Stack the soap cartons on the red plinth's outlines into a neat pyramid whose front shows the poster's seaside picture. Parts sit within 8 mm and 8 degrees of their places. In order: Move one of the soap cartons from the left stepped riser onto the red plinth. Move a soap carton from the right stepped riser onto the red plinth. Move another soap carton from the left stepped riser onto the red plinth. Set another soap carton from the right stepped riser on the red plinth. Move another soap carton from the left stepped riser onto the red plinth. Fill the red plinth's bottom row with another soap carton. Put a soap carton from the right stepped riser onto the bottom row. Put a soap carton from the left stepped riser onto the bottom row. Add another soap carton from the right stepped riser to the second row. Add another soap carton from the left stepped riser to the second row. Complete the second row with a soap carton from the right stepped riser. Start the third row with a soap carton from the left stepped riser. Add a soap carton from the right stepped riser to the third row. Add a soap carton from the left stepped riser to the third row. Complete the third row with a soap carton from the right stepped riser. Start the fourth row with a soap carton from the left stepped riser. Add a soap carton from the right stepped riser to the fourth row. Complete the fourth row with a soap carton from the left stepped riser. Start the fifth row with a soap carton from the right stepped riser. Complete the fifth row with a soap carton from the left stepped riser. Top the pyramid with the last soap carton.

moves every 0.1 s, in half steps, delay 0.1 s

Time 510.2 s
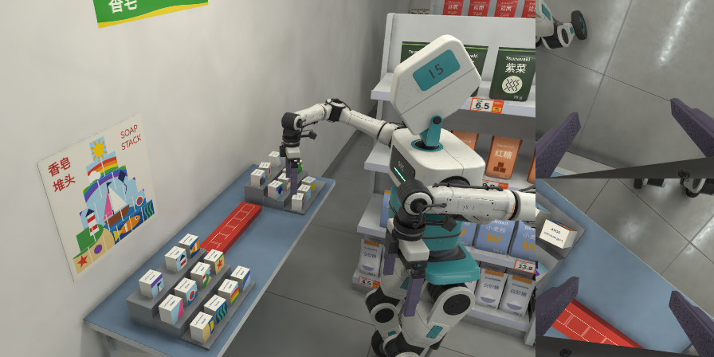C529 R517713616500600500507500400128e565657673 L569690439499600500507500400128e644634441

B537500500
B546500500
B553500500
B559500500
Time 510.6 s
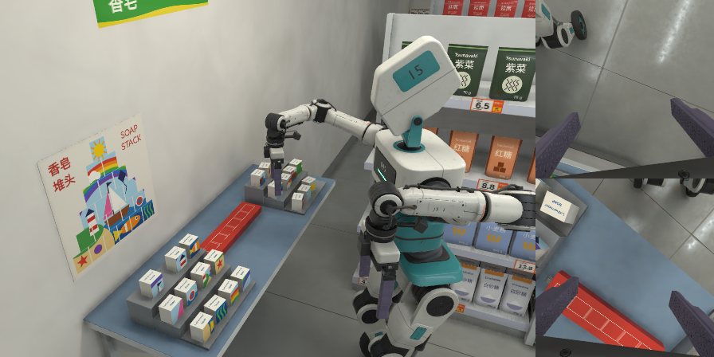C529 R499713615500600500507500400128e550657672 L551690438500600500507500400128e628634440

B563500501
B564500501
B563500500
B561500500
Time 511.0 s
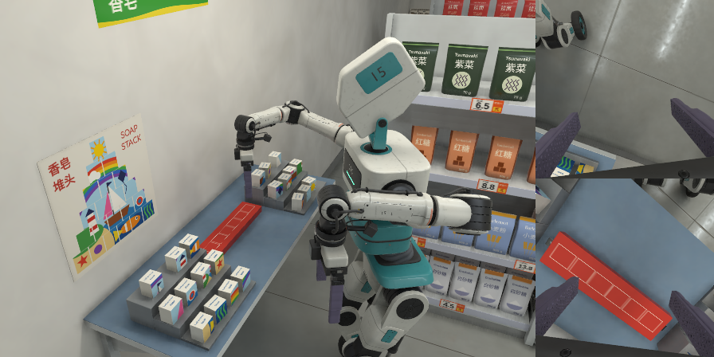C529 R471713612500600500507500400128e522657670 L523690436500600500507500400128e601634438

B556500500
B549500500
B541500500
B531500500
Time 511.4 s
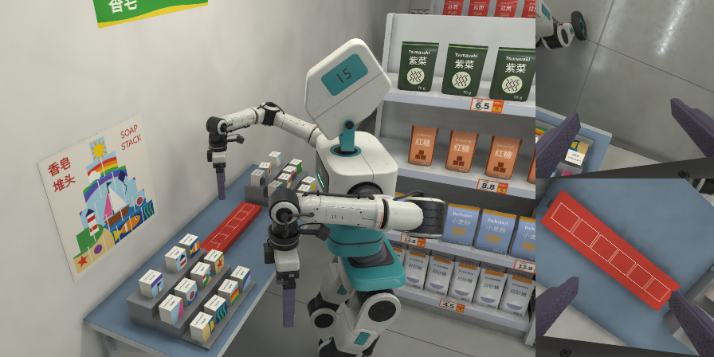C529 R447713611500600500507500400128e497657668 L499690434500600500507500400128e576634437

B520500500
B509500500
B501500494
B499500482
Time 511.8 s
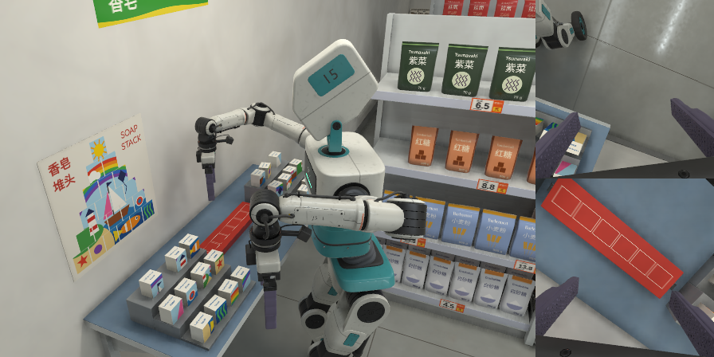C529 R439713610500600500507500400128e487657667 L491690434500600500507500400128e566634436

B500500467
R498502504 L496500502 B501500454
L496500503 B500500443
L498500502 B500500435
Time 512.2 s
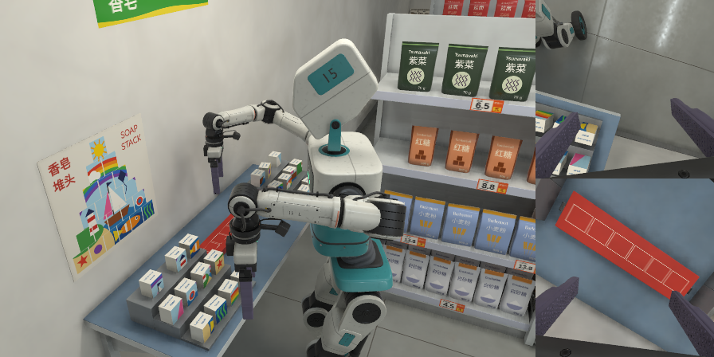C529 R446713625500600500496500400128e498657674 L477690443500600500496500400128e554634436

R502500502 L500500502 B500500430
B501500429
B501500431
B500500436
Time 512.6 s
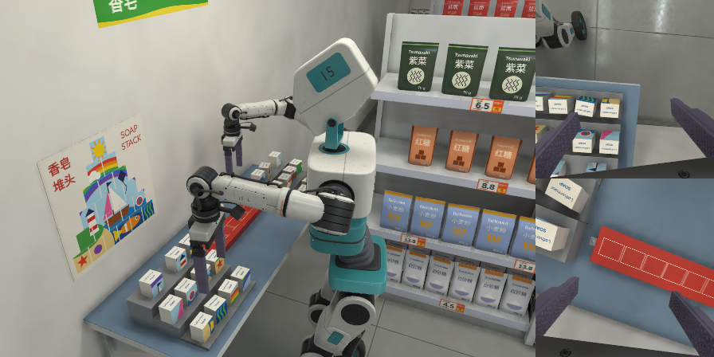C529 R462713649500600500475500403128e523657686 L453690465500600500475500403128e528633442

B500500444
B500500455
R499500498 B500500468
L501500497 B500500482
